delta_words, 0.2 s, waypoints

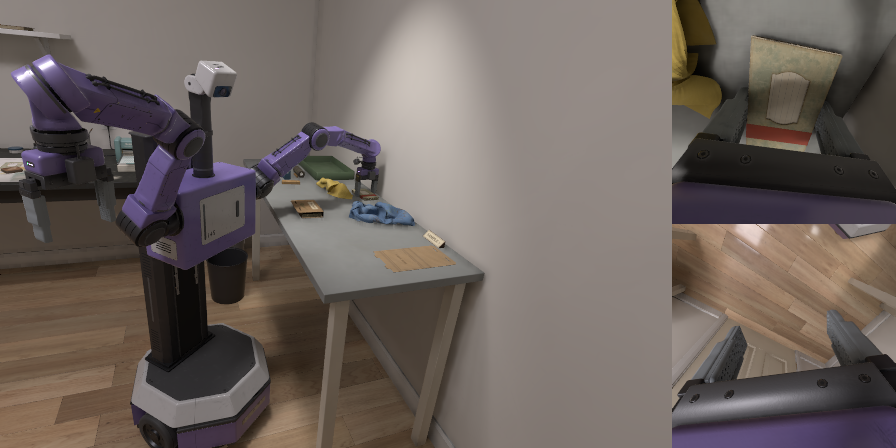R -404 280 583, 0 100 0, 45 0 89, 94. L 187 555 1728, 0 100 0, 90 0 43, 75. Base. Camera 569, 3 39 92, 100 -9 0

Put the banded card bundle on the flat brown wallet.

R right 0 L left 1 close 9 B500500500
